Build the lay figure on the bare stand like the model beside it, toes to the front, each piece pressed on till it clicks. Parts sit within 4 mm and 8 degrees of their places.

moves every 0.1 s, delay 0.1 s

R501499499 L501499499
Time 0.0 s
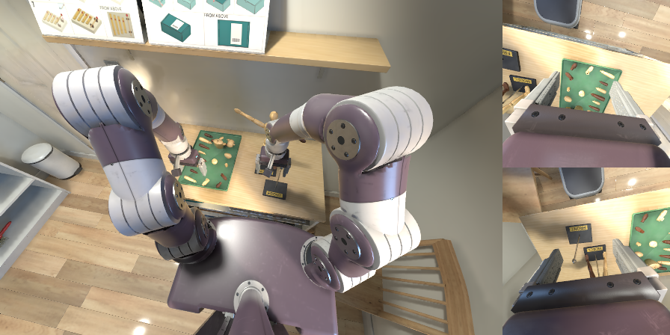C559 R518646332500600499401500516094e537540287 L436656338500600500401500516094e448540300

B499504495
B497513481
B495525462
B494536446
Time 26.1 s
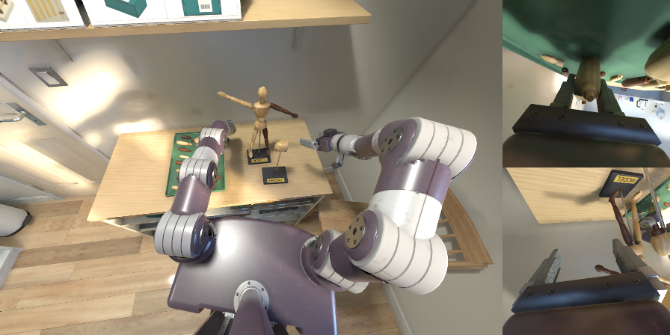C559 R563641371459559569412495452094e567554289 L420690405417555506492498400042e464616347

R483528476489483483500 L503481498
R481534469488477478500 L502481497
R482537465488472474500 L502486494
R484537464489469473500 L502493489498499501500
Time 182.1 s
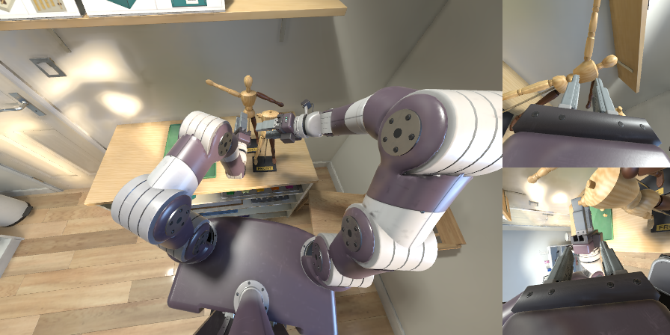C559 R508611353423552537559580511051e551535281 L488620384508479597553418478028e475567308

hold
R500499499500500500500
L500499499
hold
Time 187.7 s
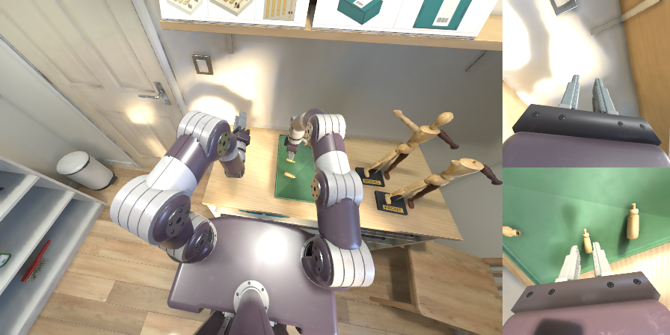C559 R553689380507600496460499408026e549586330 L488620384508479597553418478028e474566307

hold
hold
R502508497500501500500
R503516495
R503521496500501500500
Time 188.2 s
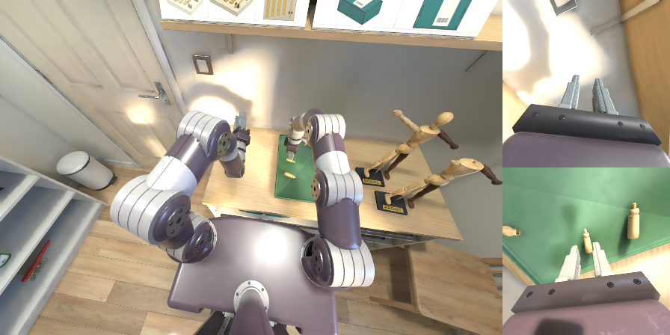C559 R553690380507600496460499408026e549587330 L488620384508479597553418478028e474566307

R502520498
R501515498
R500508498
R500503499
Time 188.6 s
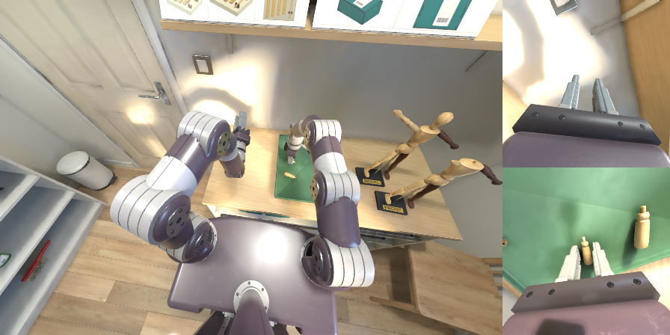C559 R554698379507600495459499409026e550593331 L488620384508479597553418478028e474566307

hold
hold
hold
R500499499500500500474 L500499499500500500503
hold
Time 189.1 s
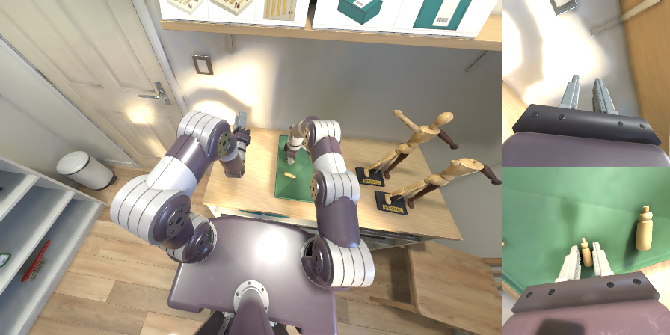C559 R554699379507600496459499409026e550593332 L488620384508479597553418478028e474566307

hold
hold
R500494499 L502504500497501499500
R500484499 L505513503490503499500
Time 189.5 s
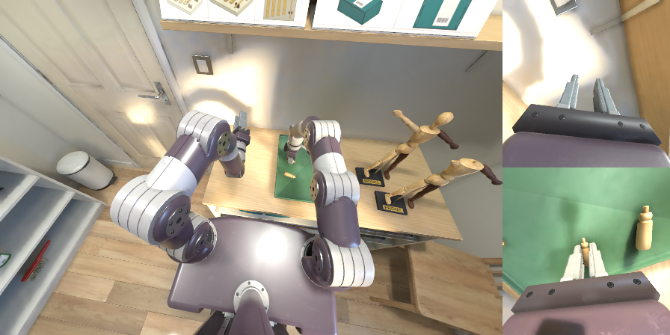C559 R554699379507600496459499409014e550593332 L488620384508480598552418478031e474566307

R502475500501501500500 L508524504481506498500
R506471499501503501500 L511532503474507497500
R515470499502506502500 L513537499469507497500
R525470499503510504500 L513539494467507498500
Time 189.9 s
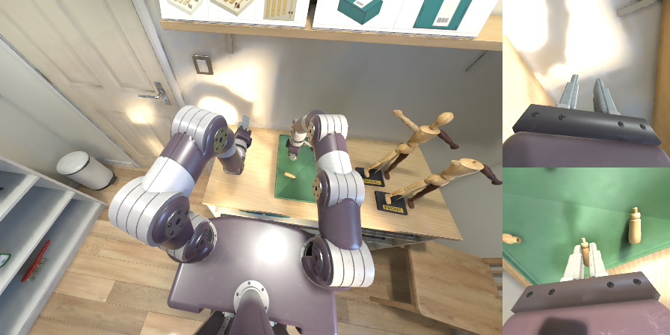C559 R556689379506600497457500410014e551586330 L492631386516507599548413499031e473562306

R530471500504512505500 L511536490468507499500
R528475499504512504500 L508529487473505500500
R523480499503510503500 L505521487478504501500
R517485499503507502500 L502515489484503502500
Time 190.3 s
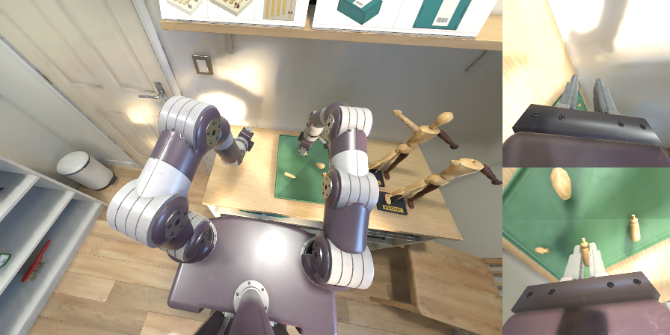C559 R567678379500600502443502418014e559577326 L496645383523546586549418531031e471556305

R511489499502505501500 L500509493490502501500
hold
hold
hold
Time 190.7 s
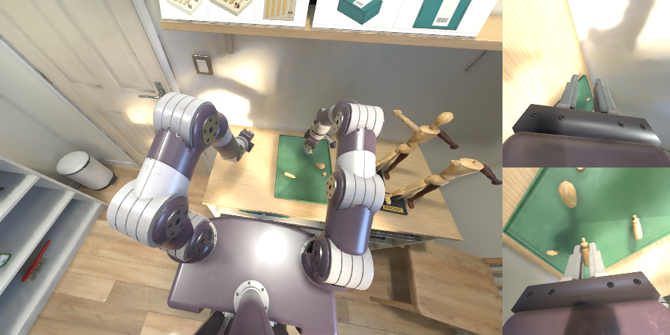C559 R571675379499600504438503422014e562574324 L496648381524557579551423539031e470554304

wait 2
L500499499 B499498501
B499495503
B499495503
R501499499
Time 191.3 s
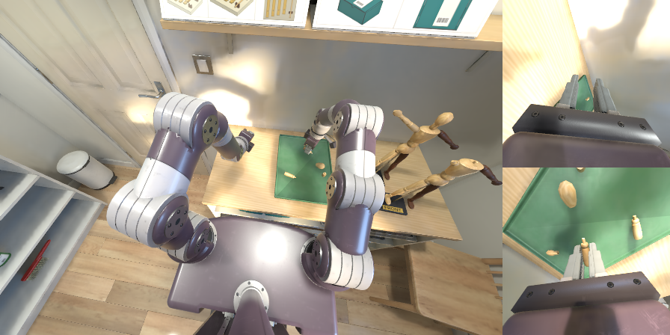C559 R571675379499600504438503422014e563574323 L496648380525556579550423539031e471554304

hold
hold
hold
hold
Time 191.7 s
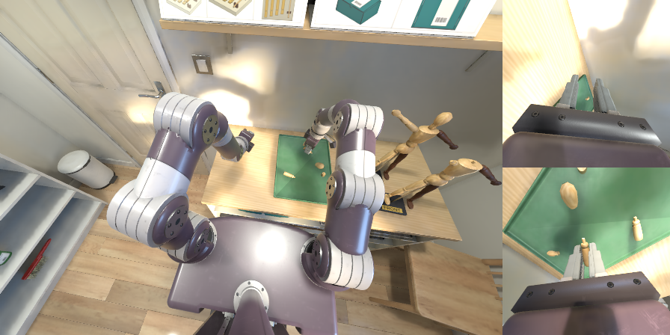C559 R571675379499600504438502422014e562574324 L496648381524556579551423539031e470554304

hold
L511508498494500499500
L522518496486500499500
L534529492478500498500
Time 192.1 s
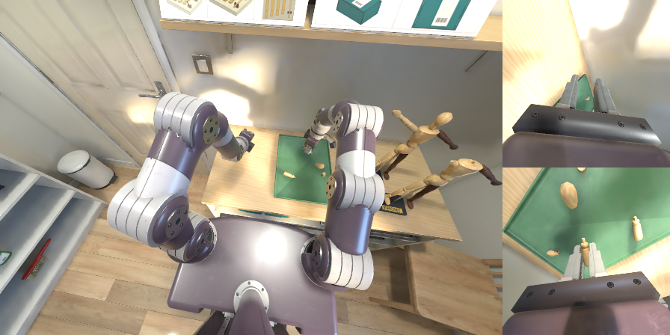C559 R571675379499600504438503422014e562574324 L498650381525558577550424541031e471554305

L543534489473499498500
L549537484470498498500
L553538478467497498500
L554535472466496498500
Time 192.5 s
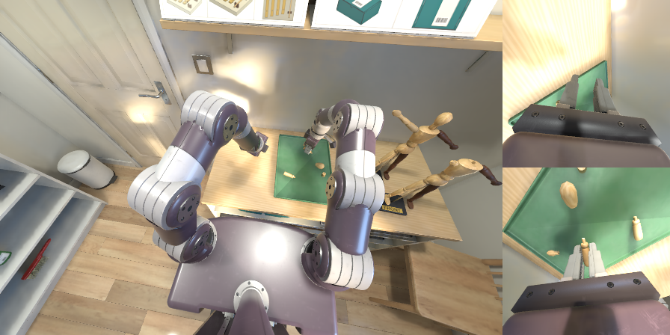C559 R571675379499600504438503422014e562574324 L514664377525582552548443567031e480558312

L554532469467496499500
L551526469470497499500
L544523470473497500500
L533519475479498500500
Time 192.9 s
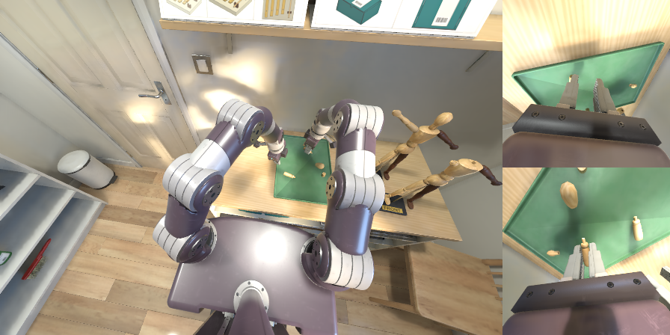C559 R571675379499600504438503422014e562574323 L535678365523596512542478588031e494570319

L523517481485499500500
L512517489492499499500
L504517495
L499511499500500499500
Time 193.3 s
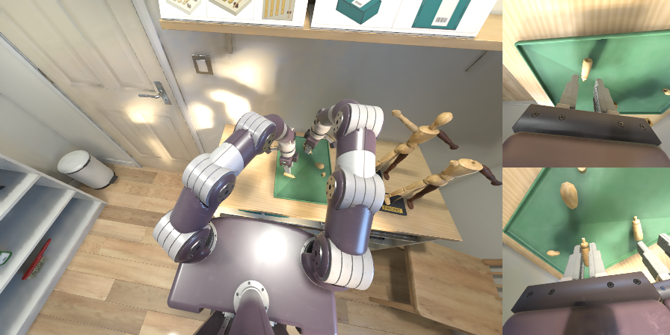C559 R571675379499600504438503422014e562574323 L546686357522597491540500592031e501581323

hold
hold
hold
hold
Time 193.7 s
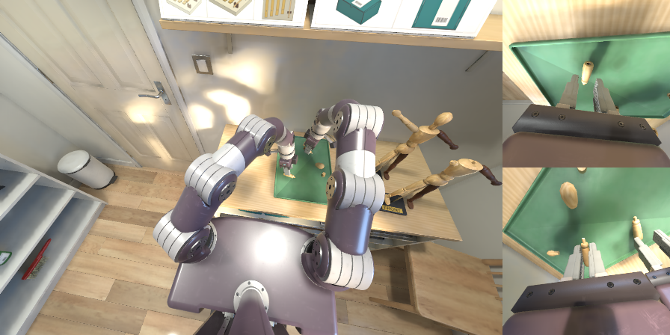C559 R571675379499600504438503422014e562574323 L546689357523597490540500592031e501584324

L502508499500501500500
L504516498
L505521497
L504519497
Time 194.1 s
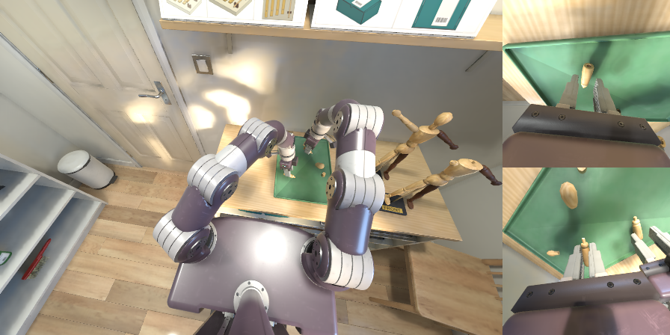C559 R571675379499600504438503422014e562574323 L547694357522597490541500591031e502587324

L502514498
L501508499
L500503499
hold
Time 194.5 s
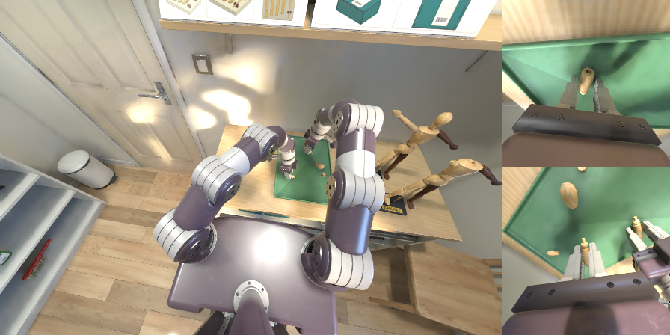C559 R571675379499600504438503422014e562574323 L548699356522597490541500591031e504592325

hold
L499499499500500500470
hold
hold
